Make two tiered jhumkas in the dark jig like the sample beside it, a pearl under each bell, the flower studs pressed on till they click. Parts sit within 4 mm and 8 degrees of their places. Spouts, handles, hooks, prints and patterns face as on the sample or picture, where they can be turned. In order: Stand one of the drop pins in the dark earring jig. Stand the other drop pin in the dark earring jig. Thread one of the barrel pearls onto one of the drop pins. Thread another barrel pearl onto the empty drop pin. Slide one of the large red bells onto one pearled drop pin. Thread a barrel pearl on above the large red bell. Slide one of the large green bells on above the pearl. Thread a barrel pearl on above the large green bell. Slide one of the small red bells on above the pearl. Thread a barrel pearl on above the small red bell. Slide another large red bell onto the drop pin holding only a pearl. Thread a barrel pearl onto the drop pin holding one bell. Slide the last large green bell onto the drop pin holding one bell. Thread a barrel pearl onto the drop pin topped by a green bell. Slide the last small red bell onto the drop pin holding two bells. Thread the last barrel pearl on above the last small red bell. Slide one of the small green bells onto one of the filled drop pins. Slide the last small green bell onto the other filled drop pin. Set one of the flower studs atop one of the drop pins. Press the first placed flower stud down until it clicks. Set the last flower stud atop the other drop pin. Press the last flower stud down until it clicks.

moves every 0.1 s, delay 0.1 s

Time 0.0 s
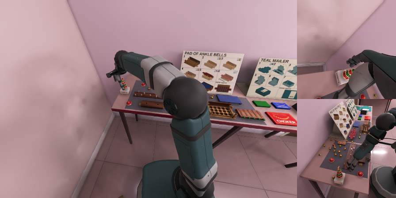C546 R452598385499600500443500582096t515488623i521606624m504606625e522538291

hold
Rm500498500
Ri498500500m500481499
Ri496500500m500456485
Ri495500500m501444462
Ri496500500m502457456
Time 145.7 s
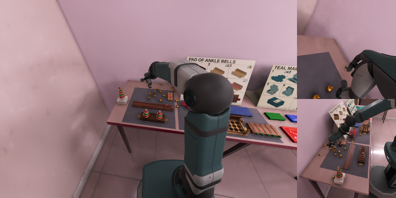C546 R500615405503600507468494595016t517525606i517569608m506543574e535536292

R502518545500495494500
R502518545500495494500
R502518546501495494500
R502519545501494494500
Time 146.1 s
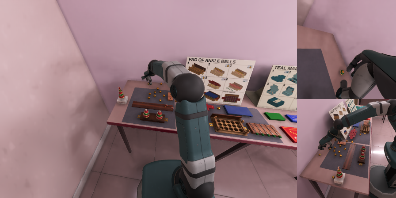C546 R501623427512599507460498591016t517525606i517569608m506543574e530551315

R502521541501495495500
R501524528501497497500
R501525514501498498500
R501518505
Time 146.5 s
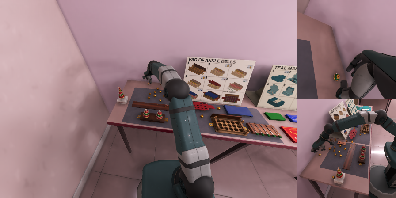C546 R502633439517598508455501589016t517525606i517569608m506543574e528564326

R501510501
hold
hold
hold
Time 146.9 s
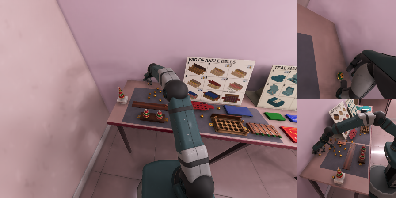C546 R502636439517598508454500589016t517525606i517569608m506543574e528564327

hold
R498508502
R496515503
R497515502
R499510500
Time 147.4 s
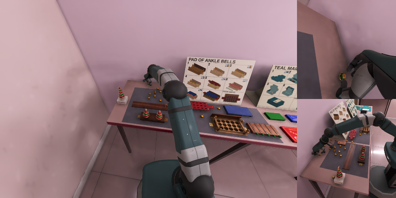C546 R501640440517598508454500589016t517525606i517569608m506543574e528567328

R500505500
hold
R500502500500500500500
Rt501505500i501495500
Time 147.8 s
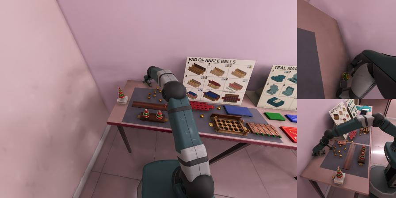C546 R501641441517598509454500589016t517525606i517568607m506543574e528567329

hold
hold
Ri500496500
Rt500502500i500496501
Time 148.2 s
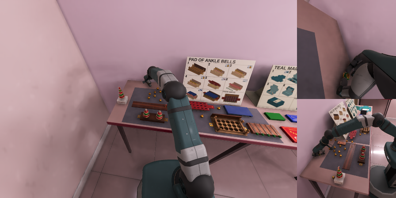C546 R500642441517598509454500589010t518529606i518564607m506543574e528567329

Rt500498500i500499500
Rt500501499i501498499m500500499
Rt500503498i501496498m500500497
Rt500504498
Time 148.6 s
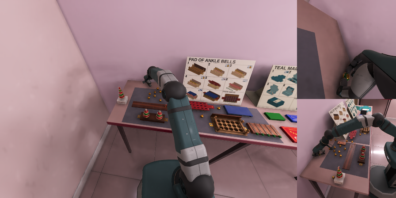C546 R501642440517598509454500589010t518528606i518563607m507543573e528567329

Rt500505498i500494498m500500497
Rm500500497
Ri501494498m500500497
Rm500500497
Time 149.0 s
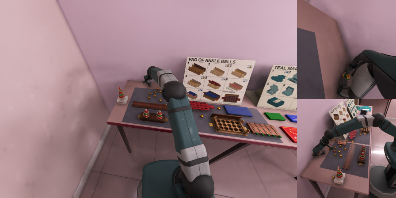C546 R501642440517598509454500589009t518529607i518563607m507544569e528567329

hold
Rm500500497
R500499500
R500489500t500504498m500500497
R500475498t500503498i501495498m500501498
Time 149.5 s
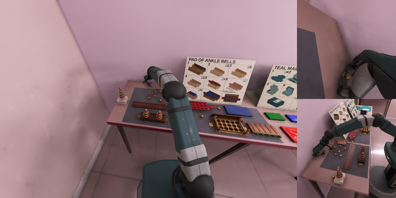C546 R501641440517598509454500589009t518529607i518563608m507544566e528567329

R500465488t500502499i500496499
R500464475t500501499i500497499m500501501
R499471461499500501500m500500502
R498481451499500501500m500499503
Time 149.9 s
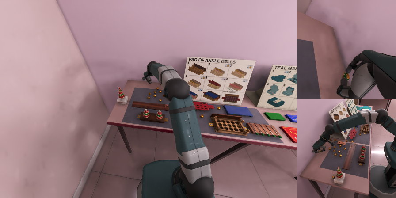C546 R501629435517598509454500589010t518529607i518563608m507545564e529559322

R497487447499499501500
R497488446499499501500
R498488446498499501500i501496498
R498488445498499501500t500502498
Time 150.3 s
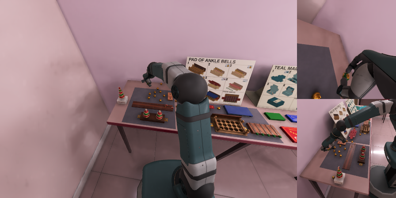C546 R500622411514599509453499588009t518529607i518563608m507544567e532540300

R497488446499499501500m500501499
R497488446499498501500m500501498
R497488446498498501500
R496488445498498501500
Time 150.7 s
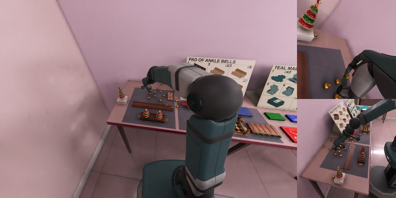C546 R499617388512599508451499587010t518529607i518563608m507544565e537531280

R496488445498497501500
R497489445498497501500
R497491445498497501500
R496493447498496501500
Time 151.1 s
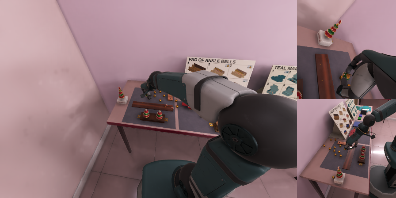C546 R498612365510599507447499585010t518529607i518563608m507545565e544529260

R496497455498496501500
R497503466498497501500
R497506481
R498506493499499500500t499501499
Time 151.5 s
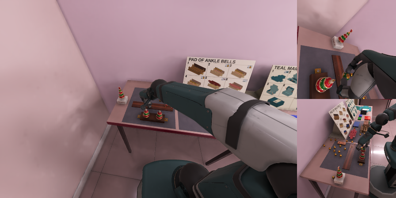C546 R497611349509599507444499583010t518529607i518563608m507545565e549529249

R499504499i500497498m500500501
Rm500500502
R499500499i500497499
Rm500499502
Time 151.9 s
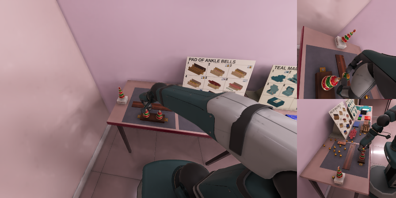C546 R497613347509599506443500582010t518529607i518563607m507545566e549529249

R500500500
hold
R500503500
R500508499
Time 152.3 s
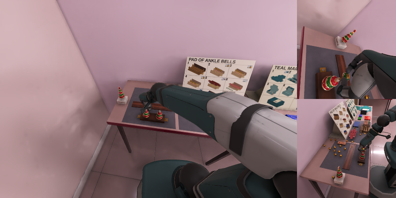C546 R497613347509599506443500582009t518529607i518563608m507544568e549529249

R500512499
R500513499
R500511500
R501508500
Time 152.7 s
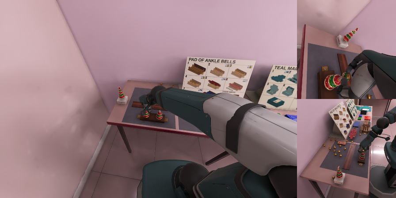C546 R497618347509599506443500582009t518529607i518563608m507544568e548529251

R501506500
R500506500
R500505500t499500500i500498499
Rt500500501i500499500
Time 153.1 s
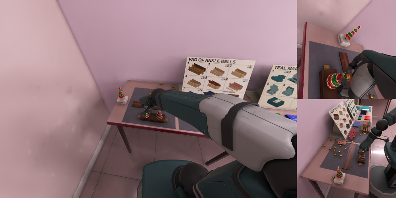C546 R497621347509599506443500582009t518529607i518563608m507544568e548529252

Rt500498500i500502500
R500500500t500495501i499505500
Rt500496500i499506500m500500501
Rt500497500m500500504
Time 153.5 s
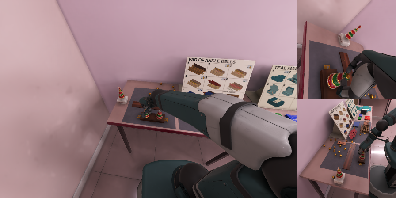C546 R497621347509599506443500582014t517526607i517566608m507544568e548529252

Rt500499499m500500505
Rm500500505
hold
hold
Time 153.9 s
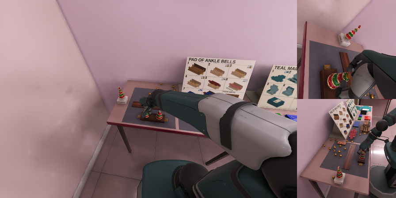C546 R497621347509599506443500582017t518524607i517569608m507543573e548529252

R500487500
R499474502
R495470511499496496500
R491476522497492492500m500500501
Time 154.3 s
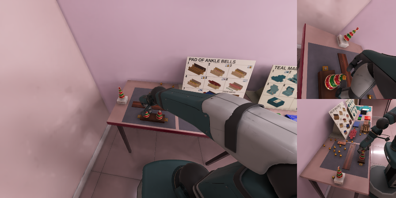C546 R496614348509599506442500582017t518524606i517569608m507543574e548529251

R487487531495490490500
R486496536494488489500
R485501538494487488500
R485503538493486488500
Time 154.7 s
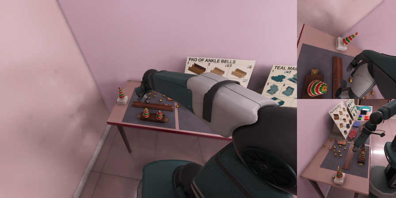C546 R492609359522598502433514573017t518524606i517569608m507543574e542529264

R485505537493486489500
R485508537493486490500
R485510537493485491500
R486512537493485491500
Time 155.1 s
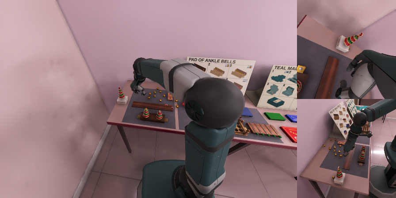C546 R486612376540592497423535553017t518524606i517569608m507543574e528536291

R486513537493485492500
R486512536493486493500
R488510531494488494500
R491508525495490495500
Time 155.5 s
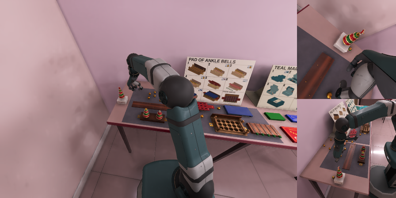C546 R481616390550587497419548533017t518524606i517569608m507543575e520547307

R495505516497493497500
R497503509498496499500
hold
R500499501500500500500
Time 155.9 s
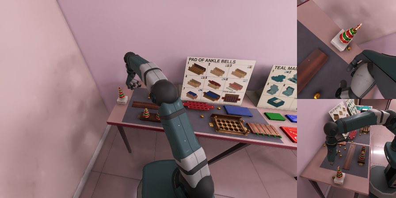C546 R478619397555584497418554521017t518524606i517569608m507543575e514559317

hold
hold
Rt500501500i500501500
Rt513507503i500508503m499500505
Rt535523501i500534509m498511531
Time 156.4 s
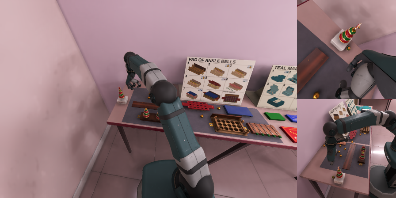C546 R478618398555584497418554521017t518525607i517569608m507543575e514559317

Rt547542490i502559499m497554551
Rt538556475i509561487m498598530
Rt511559466i508538485m500599497
Rt492544471i508517488m501563476
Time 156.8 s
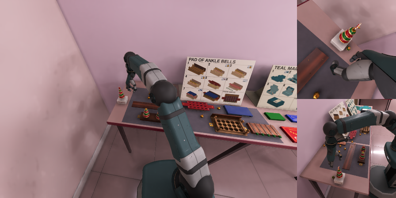C546 R478618398555584497418554521032t565560601i519624611m503590627e514559317

Rt487524484m501513491
Rt490505500i503498502m500493505
Rt494493511i502491508m500445521
Rt489484517i502479517m501404494
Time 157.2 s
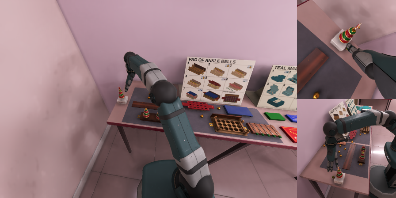C546 R478618398555584497418554521025t559603574i527640600m504645610e514559317

Rt480480517i502476517m501405455
Rt477484511i501482511m500444439
Rt484490505i500490505
Rt493495501i500494503
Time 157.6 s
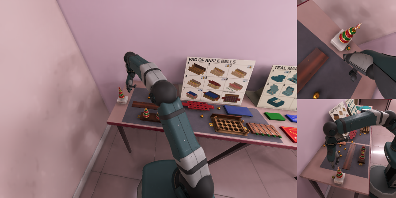C546 R478618398555584497418554521000t540584594i529616619m505540580e514559317

Rt499497500i500496502m500500495
R499501500
R490504500500498500500
R479507501500497500500
